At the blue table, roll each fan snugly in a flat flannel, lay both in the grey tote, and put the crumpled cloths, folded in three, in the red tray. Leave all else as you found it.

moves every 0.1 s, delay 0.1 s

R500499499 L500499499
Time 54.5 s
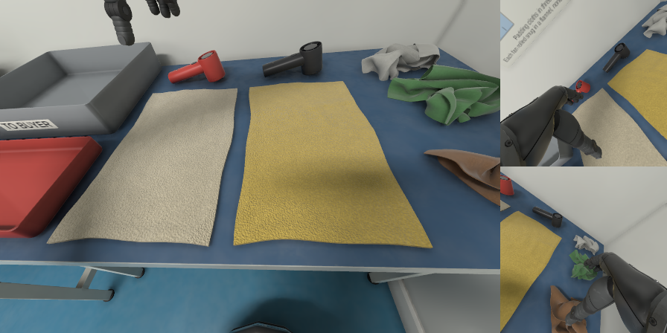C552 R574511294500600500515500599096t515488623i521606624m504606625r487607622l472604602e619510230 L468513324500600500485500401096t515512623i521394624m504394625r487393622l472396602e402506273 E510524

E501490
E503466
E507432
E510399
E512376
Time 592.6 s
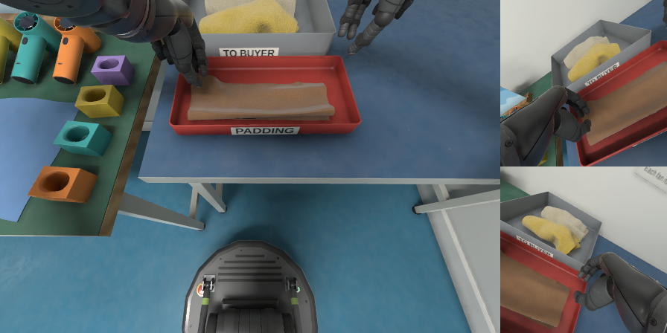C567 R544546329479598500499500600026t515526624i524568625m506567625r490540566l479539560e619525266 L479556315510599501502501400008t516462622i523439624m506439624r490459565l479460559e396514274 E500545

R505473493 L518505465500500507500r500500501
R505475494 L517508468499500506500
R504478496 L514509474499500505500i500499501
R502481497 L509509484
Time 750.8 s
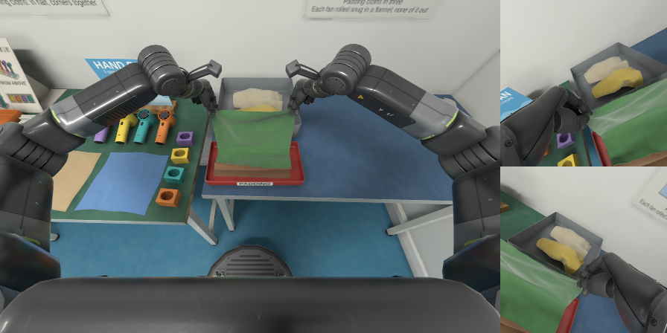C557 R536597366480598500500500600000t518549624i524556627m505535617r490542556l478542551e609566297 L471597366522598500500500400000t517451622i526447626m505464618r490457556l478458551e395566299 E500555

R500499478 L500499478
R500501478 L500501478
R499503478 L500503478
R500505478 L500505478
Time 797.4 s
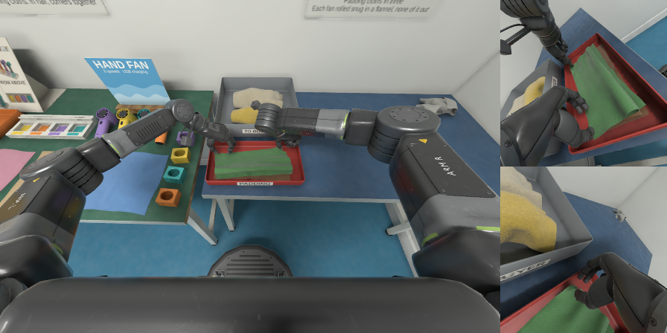C557 R535638366500600500586500550020t515529625i523564626m506564625r490540566l478539560e578568313 L474639359500600500401500486036t515479624i523428625m506428626r490460566l479461559e403582298 E500555

R500505499 L501504499e503499503
R500506499501501501500 L501505499499500501500
R500507500 L501505500
R501507500i501501500 L501506499
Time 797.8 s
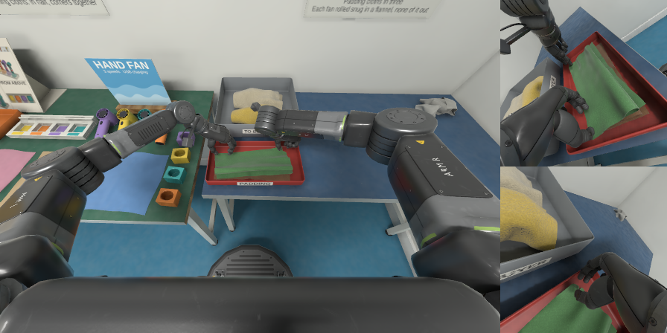C557 R535640366500600500587500550019t515529625i523563625m506564625r490540566l478539560e577569313 L474641359499600500401499486036t515479624i523428625m506428626r490460566l479461559e403582298 E500555

R501507500 L500505499
R500508500 L500504500
Ri502504501
R501502501i502504501
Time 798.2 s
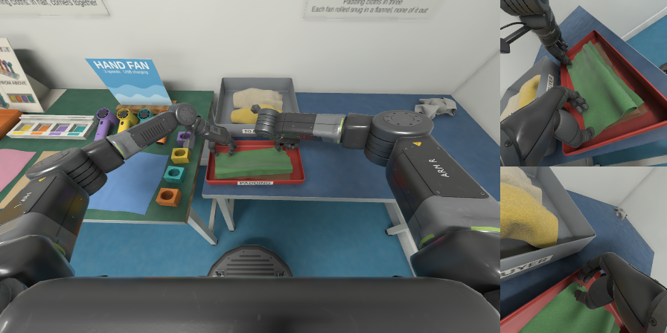C557 R535643366500600501587500549019t515529625i523562625m506564625r490540566l478539560e577570313 L474643360499600499401499486036t515479624i523428625m506428626r490460566l479461559e404583299 E500555

Ri501504501
hold
hold
R501499499t500506500i500495500m500495500
R500499498i500494500
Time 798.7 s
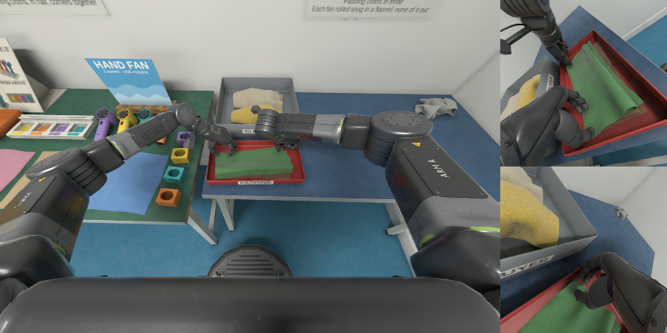C557 R535643366500600500587500550021t515529625i524565626m506564625r490540566l478539560e577570313 L474643359499600500401499486036t515479624i523428625m506428626r490460566l479461559e404583298 E500555

R499499497t500506500i499493500m500495500
R498500497t500506500i499493500m500495500
R498500497t500505500i500493500m500495500
R499500497t500505500i500493500m500495500
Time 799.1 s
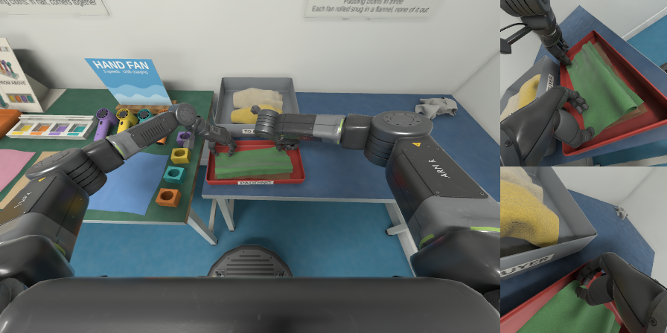C557 R534643365500600500587500550007t515536625i524558626m506558625r490540566l478539560e577570313 L474643359499600499401499486036t515479624i523428625m506428626r490460566l479461559e404583298 E500555

R499500497t500506500i500493499m500495500
R500500497499500500500t500506500i500493498m500495500
Rt500506499m500495500
Rt500507499m500495500
